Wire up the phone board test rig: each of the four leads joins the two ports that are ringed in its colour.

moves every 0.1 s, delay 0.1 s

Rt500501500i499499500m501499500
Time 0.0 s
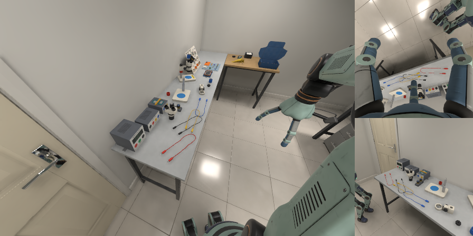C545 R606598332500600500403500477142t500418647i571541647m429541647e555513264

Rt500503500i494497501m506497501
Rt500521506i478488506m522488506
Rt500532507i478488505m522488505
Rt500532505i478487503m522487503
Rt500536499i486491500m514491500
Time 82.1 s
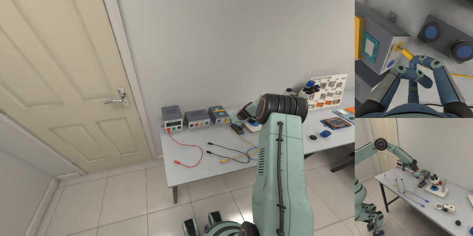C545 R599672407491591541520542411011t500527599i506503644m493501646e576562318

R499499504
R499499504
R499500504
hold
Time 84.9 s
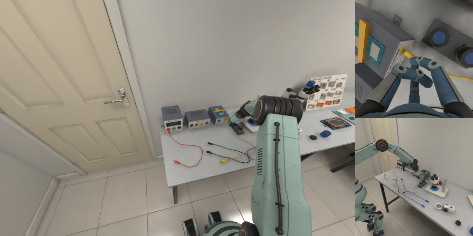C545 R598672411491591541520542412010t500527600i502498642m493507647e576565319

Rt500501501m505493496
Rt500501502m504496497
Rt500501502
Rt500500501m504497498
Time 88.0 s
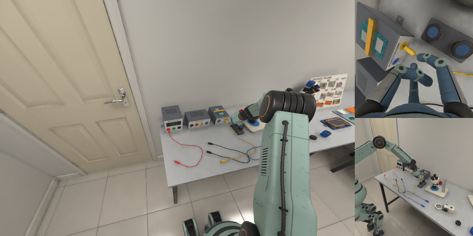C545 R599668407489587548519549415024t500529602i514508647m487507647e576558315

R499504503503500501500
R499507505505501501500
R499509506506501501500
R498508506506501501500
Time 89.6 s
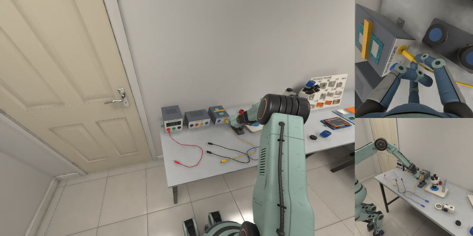C545 R598674409488582556517557420018t500529602i510506648m490506647e577562317

Ri494496497m506496498
Ri492495496m509495497
R500500501i491495495m511495497
Rt500499498i489494493m512495495
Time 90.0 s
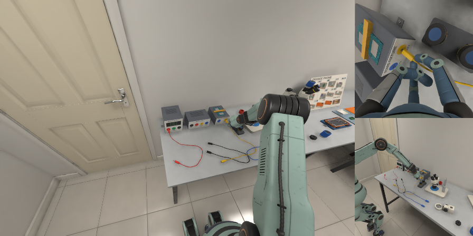C545 R598674409488582556517557420016t500529602i509504648m491504648e577562317

Rt500499499i487494493m513495494
Ri485495491m513496492
hold
hold
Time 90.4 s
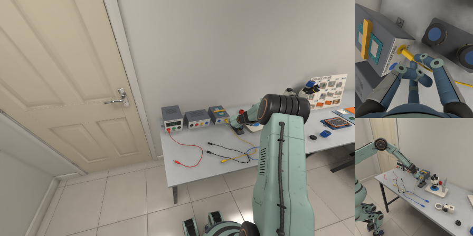C545 R598674409488582556517557420014t500528601i509503647m492503648e577562317

R500499502
R500497502501499500500
R500497502
R500497502500499501500
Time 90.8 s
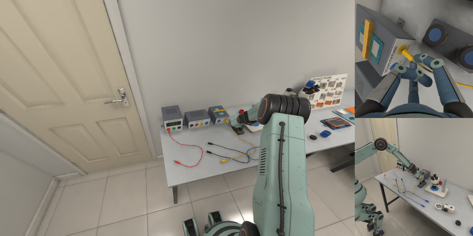C545 R598674409488582556517557420014t500528601i509503647m492503647e577562317

R500498502
hold
hold
R499500504
R499499507
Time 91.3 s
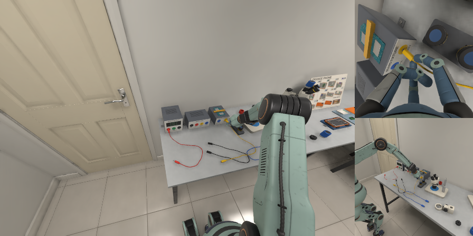C545 R599673409487582556517557420014t500528601i509503647m492503647e578562317

R499499507i498501500m502501499
Rt500501501i496500499
Ri494498499m504497497
Ri492494497m506493496
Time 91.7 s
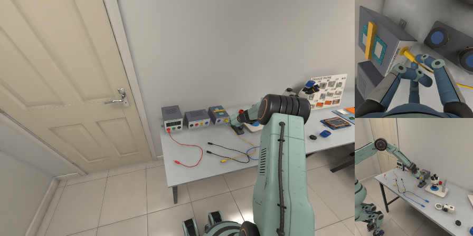C545 R598673411487582556517557420018t500528602i509507648m491507648e578563318

Ri490491495m508490494
R499500503t500500499i489488493m511487493
R498500506
R497500509
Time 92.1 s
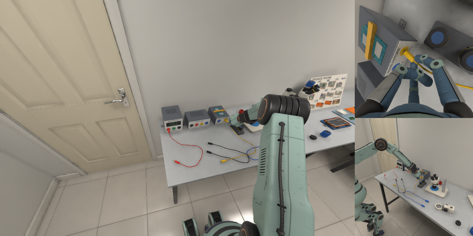C545 R598673411487582556517557420017t500529602i508506648m490506647e578563318

R497500509i498500498m505500499
Ri497500497m507500498
Rt500500501i495499496m509499497
Ri492495494m509495495
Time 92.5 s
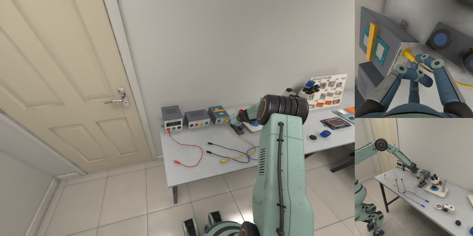C545 R598673412487582556518557420019t500529601i510507648m492507648e577563318

Ri489491493m509491494
R500500502t500499499i496493498m505491496
R501500498i496494498m503494498
R502500495t500499500m504496498
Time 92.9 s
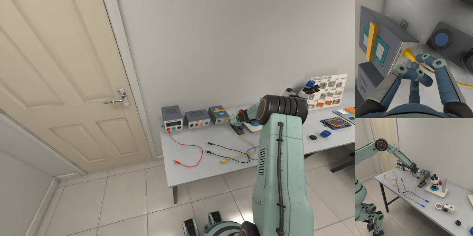C545 R598673412487582556517557420018t500528602i511507647m492507647e577563318

R501501496t500499499i496497498m505498498
Ri497499499m505500498
Ri497499499
hold
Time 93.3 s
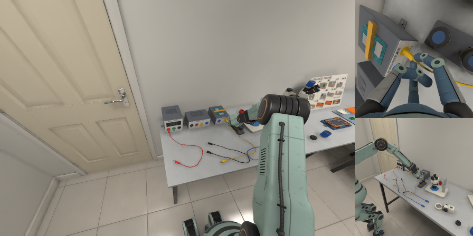C545 R598673410487582556518558420015t500527600i511503647m492504647e578563317

Rt500500498i502501500m497502500
Rt500500499i503502500
Ri503503500m497502500
Rt500501501i501502500m497502500
Ri499502500m499501500
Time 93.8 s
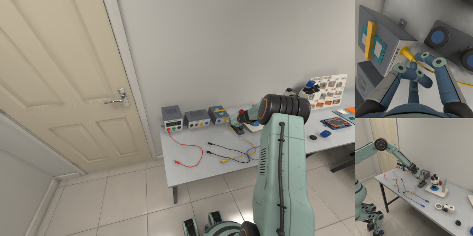C545 R598673410487582556518558420020t500527599i513504647m489505647e578562317

Rt500499499
Rt500499500m500501500
Rt500499499
Rt500500499i500501500
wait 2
Rt500500501
hold
R501498499t500501502
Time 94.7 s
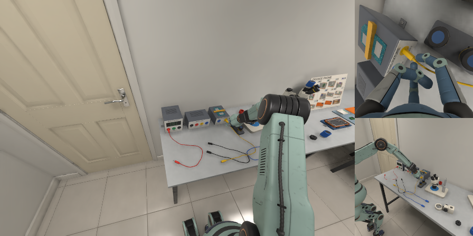C545 R598673410487582556518558420020t500527598i512507647m488507647e578562317

R502490493t500501502
R503480486500499499500t500501501
R504470478499494499500t500499499
R505465473498487499500t500499499
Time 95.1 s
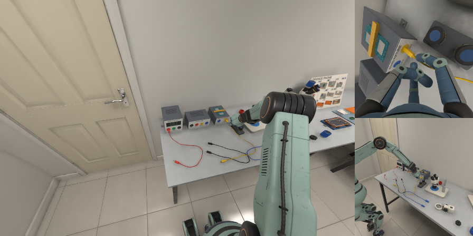C545 R599669407487582556518558420021t500528601i512507647m488507647e577558315

R507470473496479499500
R507476475494473498500t500500498
R507479476494470497500t500500499
R506479476495469497500
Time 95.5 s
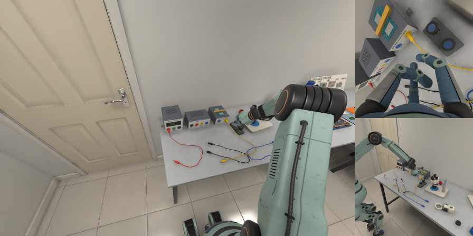C545 R602656396475585547542553426021t500527599i512507647m488507647e580549308

R506479476495470496500t500500501
R506479477496470496500
R505483481497475497500t500501502
R504488486497482497500
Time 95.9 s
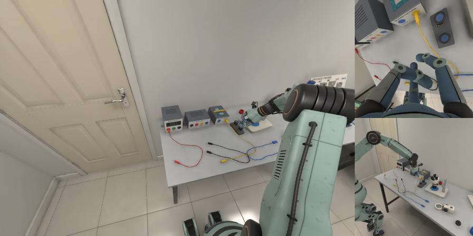C545 R604647385463589527573545449021t500527599i512507647m488507647e583548305

R501494492498490498500t500500499
R500498497t500499499
hold
Rt500499499
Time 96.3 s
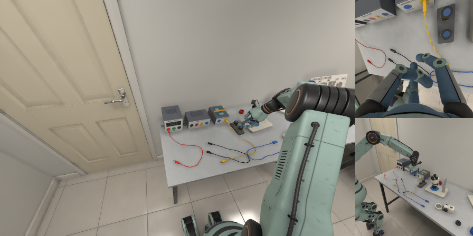C545 R605643381462591518582542461021t500528599i512507647m488507647e584547305

Rt500500499
B500502500
Rt500501501 B500507500
B500512500
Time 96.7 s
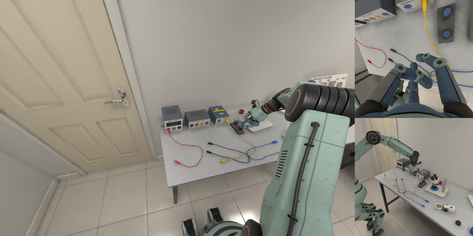C545 R605643381462591518582542461021t500527598i512507647m488507647e584547305

Rt500501502 B499516500
Rt500500501 B499520500
R500500500t500499499 B499524500
Rt500499500 B499528500
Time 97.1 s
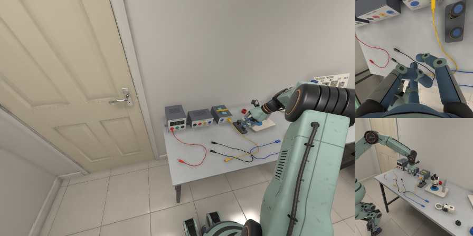C545 R605643381462591518582542461021t500528600i512507647m488507647e585547305

Rt500499499 B499531500
Rt500500499 B499533499
B499535499
B499536500
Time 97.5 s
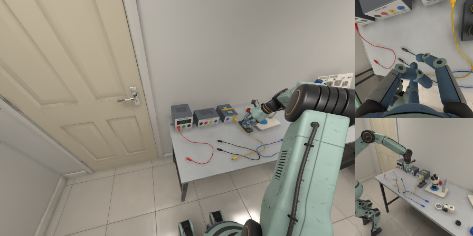C545 R605643381462591518582542461021t500527598i512507647m488507647e586548305

Rt500500501 B499537500
B499538500
Rt500501502 B498537500
B498536500
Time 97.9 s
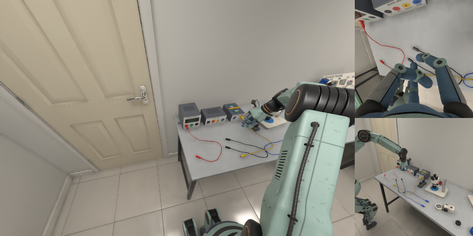C545 R605643381462591518582542461021t500527599i512507647m488507647e586548305

Rt500500499 B499533500
Rt500499499 B499531500
B499529499
Rt500499499 B499526499
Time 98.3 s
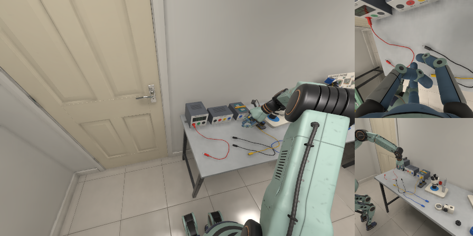C545 R605643381462591518582542461021t500527599i512507647m488507647e585547305

Rt500500499 B499522500
B500517500
Rt500501501 B500513500
B500508500
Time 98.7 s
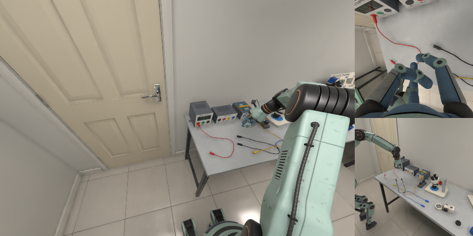C545 R605643381462591518582542461021t500527598i512507647m488507647e585547305

Rt500501502 B500504500
Rt500500501
Rt500499499
Rt500499500
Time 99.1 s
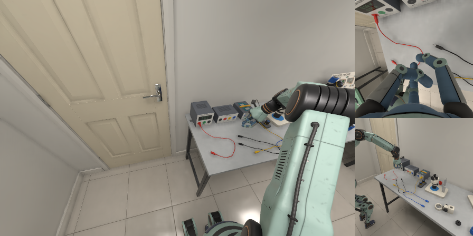C545 R605643381462591518582542461021t500528600i512507647m488507647e584547305

Rt500499499
Rt500500499
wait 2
R491505491t500500501
R481510481
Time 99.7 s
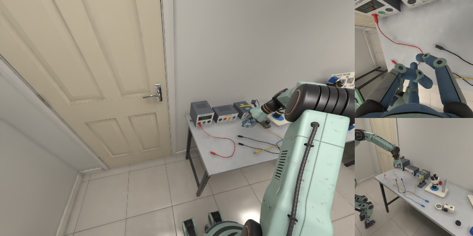C545 R605644380462591518582542461021t500527598i512507647m488507647e584548305

R470515471t500501502
R464519465
R461523462t500500499
R462524463t500499499
